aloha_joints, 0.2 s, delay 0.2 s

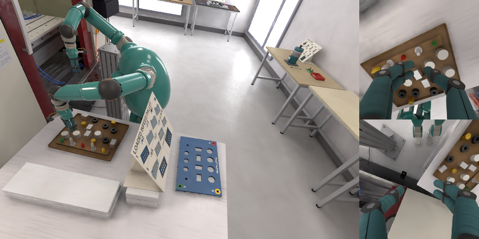R joints 134 59 -98 111 123 -79 -19, 385 -93 304, 0 -1 -100, 0 100 -1, 60, tips 0 -39 145, 12 38 147, -12 38 147. L joints 112 71 -109 101 -72 67 -18, 477 266 147, -1 -1 -100, 46 -89 0, 19, tips 0 19 146, 12 -18 147, -12 -18 147. Torso joints 471. Base. Camera 353 1147 969, -41 -62 -67, -89 43 15
[1.959, 1.238, -1.895, 1.761, -1.263, 1.175, -0.306, 0.15, 0.000, 0.019, 0.146, 0.012, -0.018, 0.147, -0.012, -0.018, 0.147, 2.339, 1.023, -1.717, 1.931, 2.150, -1.376, -0.325, 0.47, 0.000, -0.039, 0.145, 0.012, 0.038, 0.147, -0.012, 0.038, 0.147, 0.471, 0.000, 0.000, 0.000]

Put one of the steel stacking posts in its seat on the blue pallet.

[1.879, 1.198, -1.905, 1.687, -1.298, 1.109, -0.299, 0.16, 0.000, 0.019, 0.146, 0.012, -0.018, 0.147, -0.012, -0.018, 0.147, 2.339, 1.023, -1.717, 1.930, 2.151, -1.377, -0.325, 0.48, 0.000, -0.039, 0.146, 0.012, 0.038, 0.147, -0.012, 0.038, 0.147, 0.471, 0.000, 0.000, 0.000]
